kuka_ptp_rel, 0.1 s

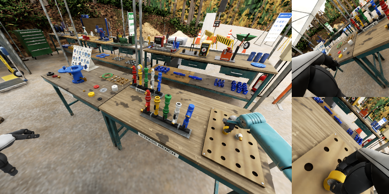R joints 13 47 2 79 25 -61 36, 470 -580 45, 0 0 -100, 77 -64 -1, 17, tips 15 30 124, 24 62 126, 7 62 125. L joints 102 111 -110 139 46 -38 41, 373 389 229, 26 -2 -97, -96 10 -26, 96, tips 15 12 123, 21 -106 124, 4 -106 125. Torso joints 366. Base. Head -8 38. Camera 134 -12 620, 78 -11 -61, -14 -99 0

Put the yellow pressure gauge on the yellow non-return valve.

R: PTP_REL {A1 0.15, A2 0.80, A3 0.46, A4 1.91, A5 0.55, A6 -2.13, A7 0.30}
R: GRIP(2.4)
L: PTP_REL {A1 -0.02, A2 0.04, A3 0.01, A4 -0.01, A5 0.03, A6 0.05, A7 -0.05}
